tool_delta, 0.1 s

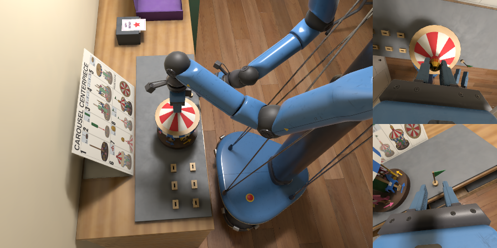R 90 1018 705, -77 63 13, 22 7 97, 40. L -9 873 536, 0 100 0, -2 0 100, 27. Base. Camera 1090, 2 88 47, 100 -3 0

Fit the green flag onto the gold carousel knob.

R500500500 L500500500500500532510 B500500500
